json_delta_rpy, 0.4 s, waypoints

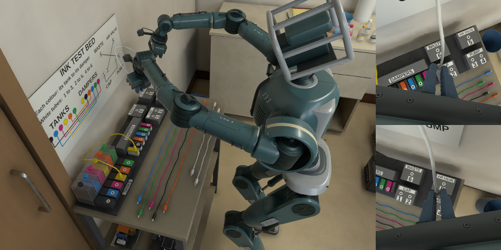R 664 -235 210, 37 21 -90, 50 -87 0, 10. L 640 -57 206, 35 -24 -90, -58 -82 0, 10. Base. Camera 142 836 986, 22 -67 -71, -96 -28 -3

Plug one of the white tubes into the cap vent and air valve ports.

{"right": {"position": {"x": 28.1, "y": -1.1, "z": -58.2}, "rotation": {"roll": 6.6, "pitch": -11.6, "yaw": -8.6}, "grip": 0.00}, "left": {"position": {"x": -3.0, "y": -50.0, "z": -50.4}, "rotation": {"roll": -7.4, "pitch": -11.4, "yaw": 8.0}, "grip": 0.00}, "base": {"forward": -0.2, "left": 0.1, "turn_left": 0.0}}
